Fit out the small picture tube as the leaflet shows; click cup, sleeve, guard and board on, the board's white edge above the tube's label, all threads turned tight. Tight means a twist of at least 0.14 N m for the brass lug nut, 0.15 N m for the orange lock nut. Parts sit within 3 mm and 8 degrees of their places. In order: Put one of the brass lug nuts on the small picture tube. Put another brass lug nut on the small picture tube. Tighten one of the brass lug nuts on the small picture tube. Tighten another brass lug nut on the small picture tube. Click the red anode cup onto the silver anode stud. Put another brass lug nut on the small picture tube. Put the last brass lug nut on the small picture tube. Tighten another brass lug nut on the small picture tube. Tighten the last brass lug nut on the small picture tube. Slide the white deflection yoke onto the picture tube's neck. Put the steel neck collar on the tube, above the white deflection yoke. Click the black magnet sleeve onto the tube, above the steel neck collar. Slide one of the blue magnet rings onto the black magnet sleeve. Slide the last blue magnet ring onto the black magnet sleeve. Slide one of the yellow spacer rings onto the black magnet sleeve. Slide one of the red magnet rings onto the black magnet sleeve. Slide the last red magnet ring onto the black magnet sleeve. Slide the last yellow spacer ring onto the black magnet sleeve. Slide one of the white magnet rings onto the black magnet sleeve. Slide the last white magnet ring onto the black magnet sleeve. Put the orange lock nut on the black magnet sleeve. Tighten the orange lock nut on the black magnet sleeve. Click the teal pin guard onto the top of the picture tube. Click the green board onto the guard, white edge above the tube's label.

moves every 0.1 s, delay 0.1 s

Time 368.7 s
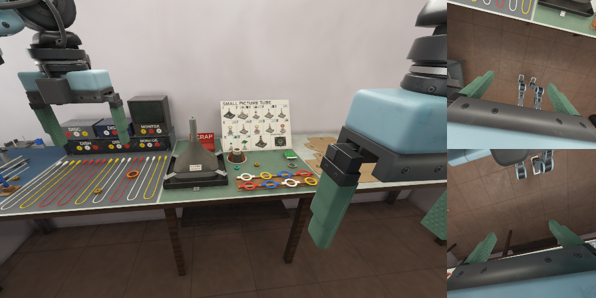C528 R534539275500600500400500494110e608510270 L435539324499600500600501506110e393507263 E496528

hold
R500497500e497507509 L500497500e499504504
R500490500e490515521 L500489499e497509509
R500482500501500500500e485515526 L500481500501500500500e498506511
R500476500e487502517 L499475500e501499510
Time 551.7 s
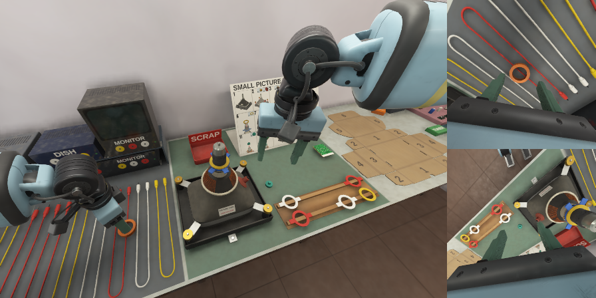C544 R530578315500600500401500517064e599516283 L423627302499600500426500567066e364548258 E500544

R533555492500508500500e528526490
R533555492500509500500e527527489
R533555492500509500500e523524489
R533554492500508500500
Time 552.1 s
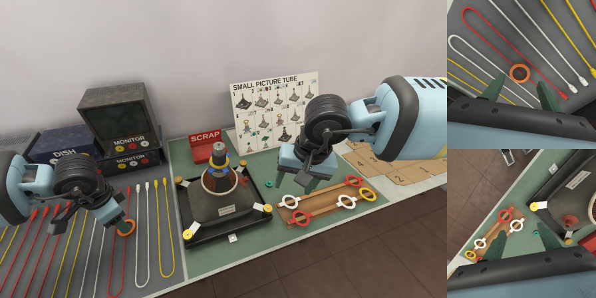C544 R545602311500600500404500529064e611527279 L423627302499600500426500567066e364548258 E500544

R531551492500508500500
R526542494500507499500
R520532496500505499500
R510517498
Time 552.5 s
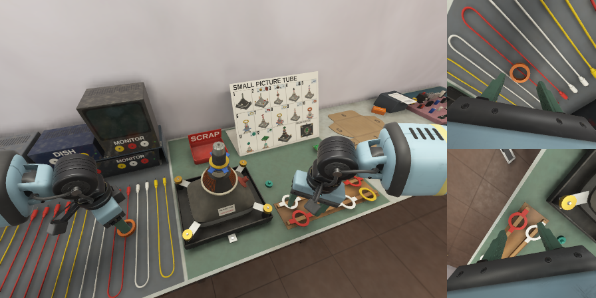C544 R557623308501600500408501539064e619537274 L423626302499600500426500567066e363548258 E500544

R503505499
hold
hold
R500500500
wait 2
R500512500500500501500
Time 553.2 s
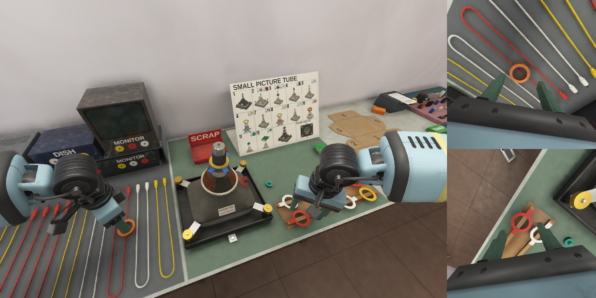C544 R559625308501600500409501541064e621540272 L423626302499600500426500567066e364548258 E500544

R500523500
R500524500
R499518500e496506504
R500510499
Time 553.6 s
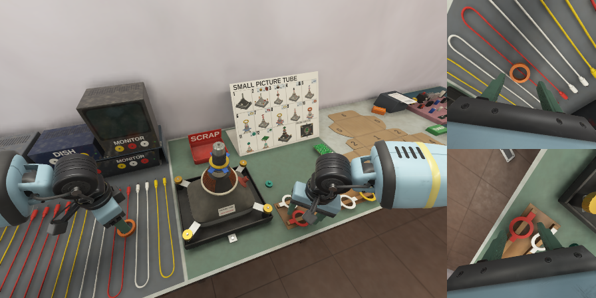C544 R559634308500600500409500540064e620544274 L423626302499600500426500567066e363548258 E500544

R500503500
hold
R500500500500500500475
hold
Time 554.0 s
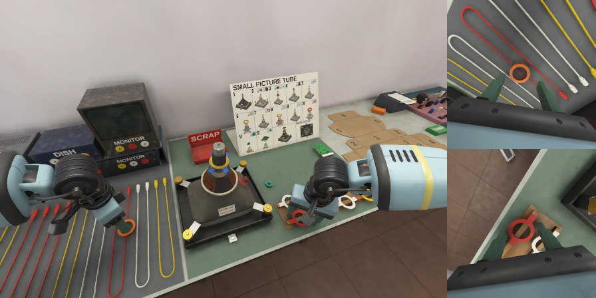C544 R559636308500600500409500541064e619544274 L423627302499600500426500567066e364548258 E500544

hold
hold
hold
hold
R500482500500501500500
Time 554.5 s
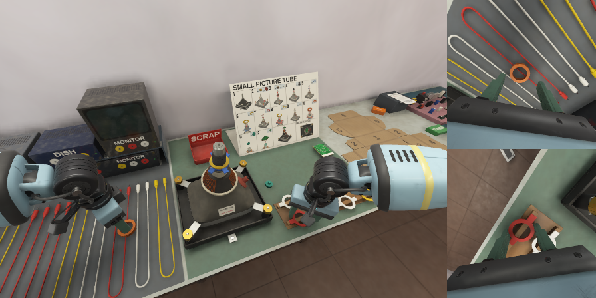C544 R559636308500600500409500541050e619545274 L423627302499600500426500567066e364548258 E500544

R497463501500502500500
R487452503500503500500
R477450504500504500500e489476508
R471448506500505500500e483473512
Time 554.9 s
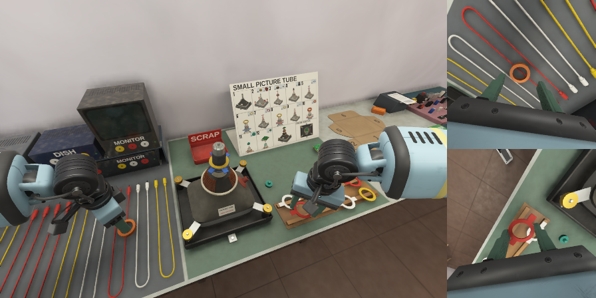C544 R555620309500600501410499544050e620539273 L423627302499600500426499567066e363548258 E500544

R470449506499505500500e481474513
R470449506499505500500e480474511
R471449506500505500500e478473510
R471449506500505500500e477475509
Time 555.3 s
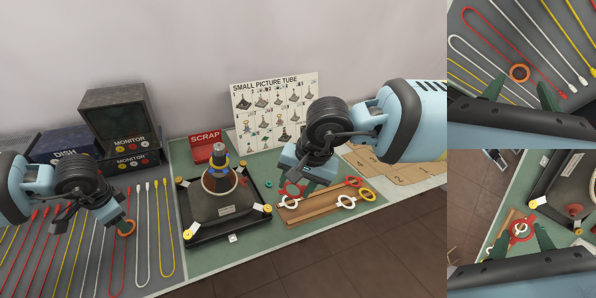C544 R542597311500600500414500551050e612527278 L423627302499600500426500567066e364548258 E500544

R470449506500504500500e476476508
R470449506500504500500e474475507
R470449506500505500500e472473505
R470449506500505500500e470474504
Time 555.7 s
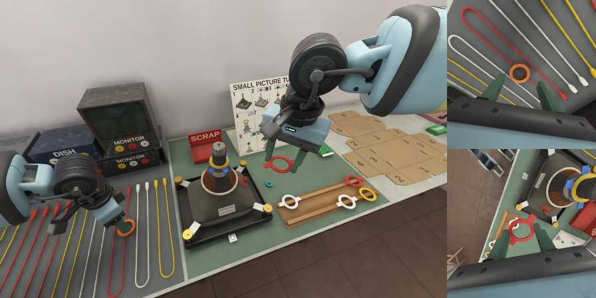C544 R529574314500600500418500557050e601516282 L423626302499600500426500567066e364548258 E500544

R469452506500505500500e468477504
R461462508500506500500e461481506
R454478510500506500500e454487509
R450502510500505500500e452498512
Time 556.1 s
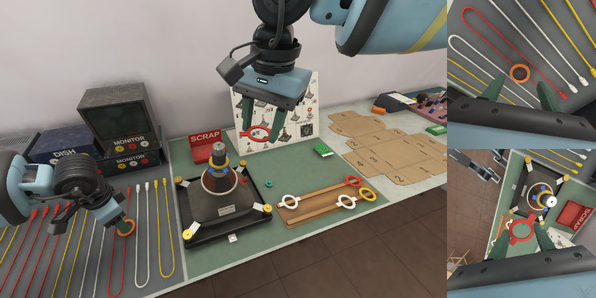C544 R513555317500600500423500564050e586505284 L423627302499600500426499567066e363548258 E500544

R452521510500505501500e456508513
R462528508500504501500
R474522506501503500500
R488512503
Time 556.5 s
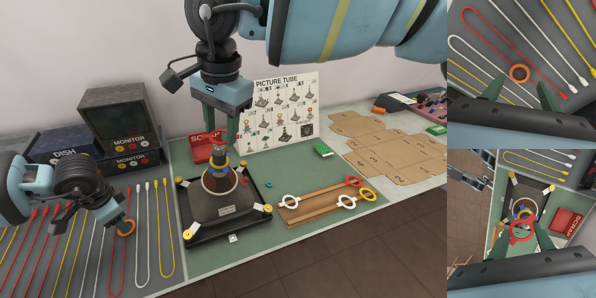C544 R495563321500600500427500569050e567507289 L423627302499600500426500567066e364548258 E500544

R497504501
R500501500500500501500
hold
hold
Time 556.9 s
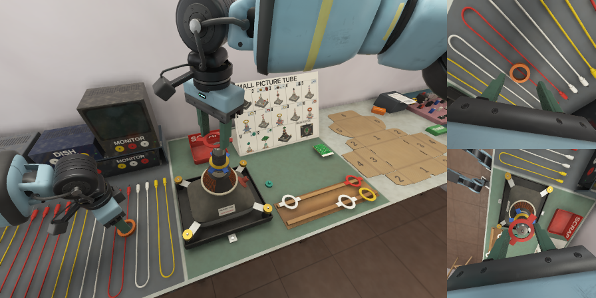C544 R493565321500600500428500569050e564509290 L423627302499600500426500567066e364548258 E500544

hold
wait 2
R505508504
R508516508500501499500
R506522506
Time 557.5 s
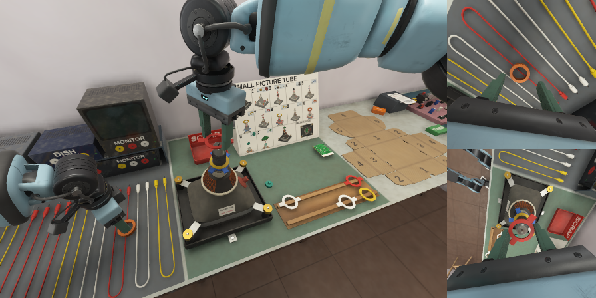C544 R494567322500600500428500570050e565509291 L423627302499600500426500567066e364548258 E500544

R502522502
R500520500
R500515500
R500516500
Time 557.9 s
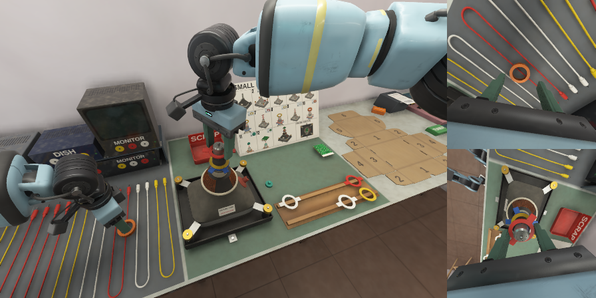C544 R495576323501600500429500570050e565514292 L423627302499600500426500567066e364548258 E500544

R500519500
R500517500
R500512500
hold
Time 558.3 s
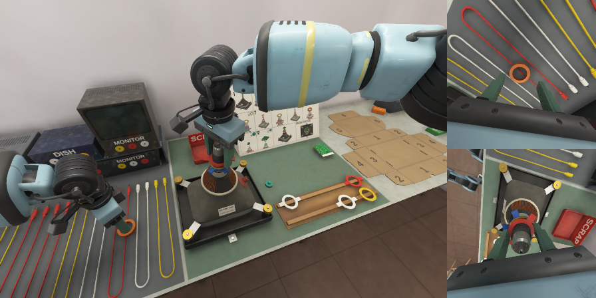C544 R495583323501600500428500570050e566518293 L423627302499600500426500567066e364548258 E500544

R500501500
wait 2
R500500500499500500513
hold
R500500500500500500500
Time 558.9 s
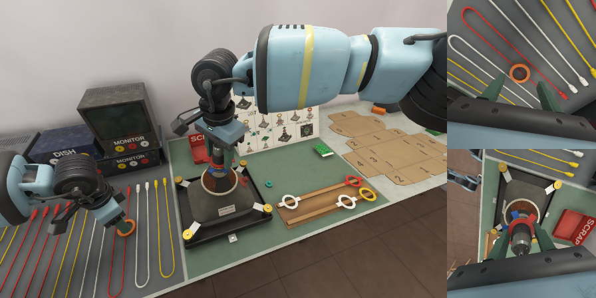C544 R495584323501600500429500570054e566518294 L423627302499600500426500567066e364548258 E500544

hold
hold
hold
R500482500e499488496
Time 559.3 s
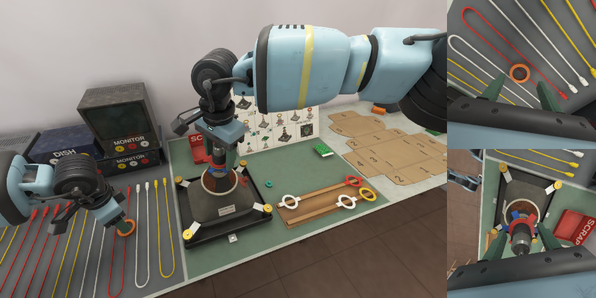C544 R495584323501600500428500570063e566518294 L423627302499600500426500567066e364548258 E500544

R500464500
R501454500500502500500
R506456501500505500500
R527466505500510500500
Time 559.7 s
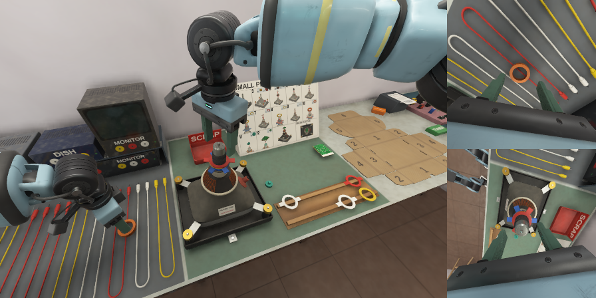C544 R495569323501600500430500572063e566512292 L423627302499600500426500567066e364548258 E500544

R550480508500514500500e540488489
R562490510500516500500e548493487
R563494510500516500500e547498486
R562502510499516500500e545504486
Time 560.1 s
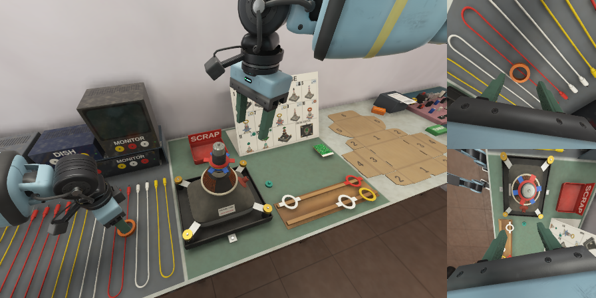C544 R517560327500600500447500585063e580507287 L423627302499600500426500567066e363548258 E500544

R560510510500517500500e542507486
R559521509500517499500e540512486
R556529509500516499500e536516487
R553536509499516500500e533520488
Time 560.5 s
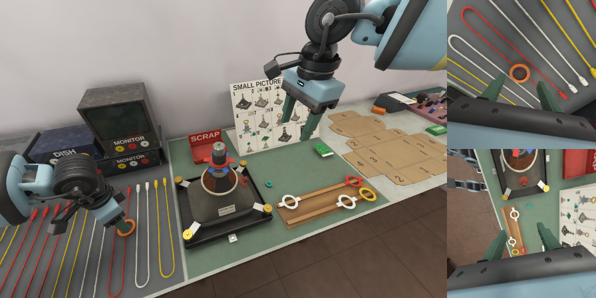C544 R543566331500600500470500595063e599510280 L423627302499600500426500567066e363548258 E500544

R550538508500516500500e529521489
R549539508500516499500e526520488
R550540508500516499500e523519488
R550539509500516500500e521519488
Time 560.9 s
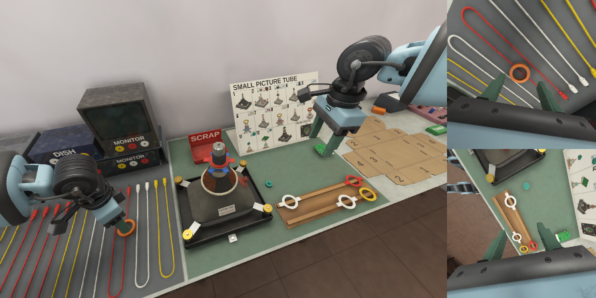C544 R566583334500600499494501600063e612519275 L423627302499600500426500567066e364548258 E500544

R550539509500515500500e517520491
R550539508500515500500e514520493
R550539508500516500500
R550538508501516500500
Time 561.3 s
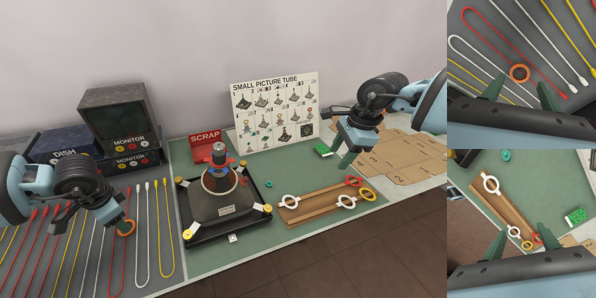C544 R588601338500600499518501598063e620528271 L423627302499600500426500567066e364548258 E500544

R549539508500516499500
R549539508500515499500
R546537508500514500500
R539530506501512500500
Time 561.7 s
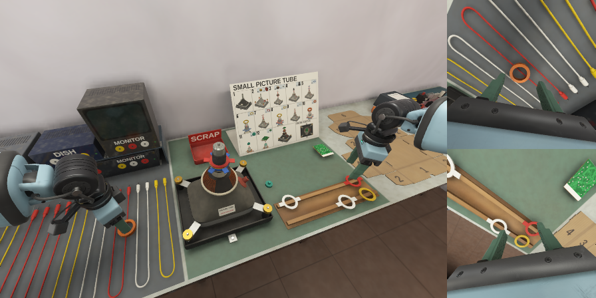C544 R610618342500600499540501592063e623537270 L423627302499600500426500567066e364548258 E500544

R529522505501509499500
R515512503500505499500
R504504501
hold
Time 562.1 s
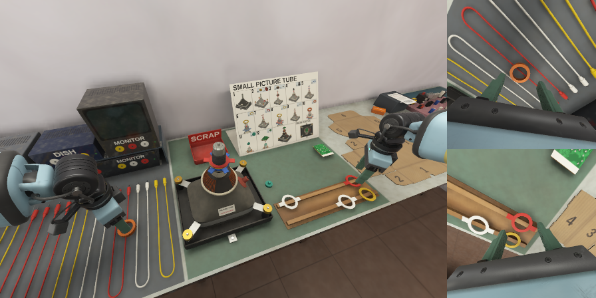C544 R620626343500600499550501586063e622544271 L423627302499600500426500567066e364548258 E500544

R500499500
hold
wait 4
R500511501501501501500
R500522501501502501500e496508504
